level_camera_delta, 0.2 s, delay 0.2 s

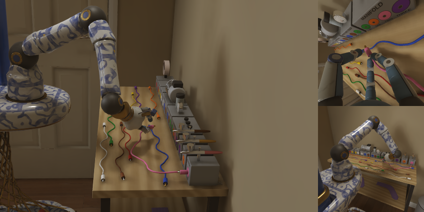R -13 598 1355, 47 60 65, -37 80 -47, 18, tips 0 -32 146, 6 4 150, -11 5 150. Base. Camera 660, 2 35 94, 100 -6 0

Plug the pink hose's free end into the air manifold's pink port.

R511505496500535501485t500499501i491500496m512497494 B500500500
